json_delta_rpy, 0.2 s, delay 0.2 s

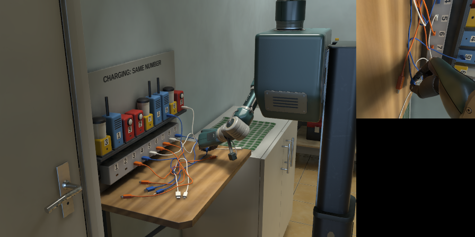R 430 -343 29, 33 -69 -64, 91 42 2, 0, tips 14 36 124, 16 57 126, 7 45 63, -10 43 56, -22 42 51. Base. Camera -146 1043 625, 43 -85 -29, -90 -44 -3

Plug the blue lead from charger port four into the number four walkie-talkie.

{"arm": {"position": {"x": -6.2, "y": 17.7, "z": 13.6}, "rotation": {"roll": -0.5, "pitch": 0.0, "yaw": 3.1}, "index": {"index_x": 0.5, "index_y": -1.0, "index_z": 0.4}}}
